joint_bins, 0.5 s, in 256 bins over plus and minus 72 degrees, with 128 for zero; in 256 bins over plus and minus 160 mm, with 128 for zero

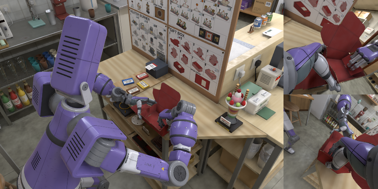R joints 72 33 -40 97 84 -89 -52, 470 -88 888, 0 0 -100, -13 99 0, 25, tips 16 27 124, 24 67 125, 6 67 125, -10 42 58. L joints 93 59 -102 114 143 10 0, 476 46 887, -3 -90 -44, -100 2 4, 96, tips 13 22 117, 21 -120 114, 4 -112 122, -13 -111 119. Torso joints 413. Base. Camera -54 -660 1800, 42 62 -66, 80 -60 -6

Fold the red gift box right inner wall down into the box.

129 127 128 129 128 127 131 85 128 123 128 128 133 128 128 133 128 128 128 128 127 128 129 128 128 129 128 255 128 128 128 128 128 128 128 129 129 128 128 128 128 128 128 128
